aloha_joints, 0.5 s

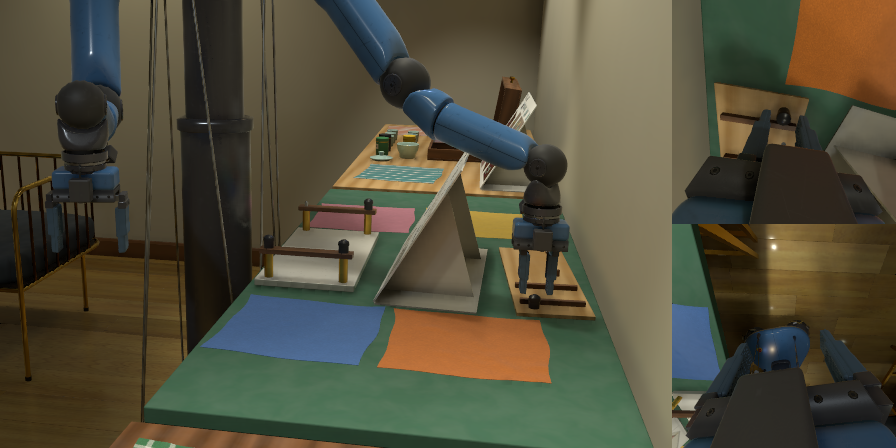R joints -9 16 89 0 -105 9, 527 -142 962, 0 0 -100, 0 -100 0, 94. L joints 51 34 39 2 -73 -62, 418 630 850, 3 0 -100, -17 -99 0, 36. Torso joints 812. Base. Camera 1809 190 1338, -97 5 -26, 5 100 2
[0.898, 0.601, 0.686, 0.027, -1.271, -1.074, 0.39, -0.164, 0.284, 1.551, 0.000, -1.836, 0.164, 1.00, 0.812, 0.000, 0.000, 0.000]

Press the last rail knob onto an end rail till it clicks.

[0.901, 0.626, 0.605, 0.037, -1.213, -1.082, 0.39, -0.164, 0.284, 1.551, 0.000, -1.836, 0.164, 1.00, 0.812, 0.000, 0.000, 0.000]
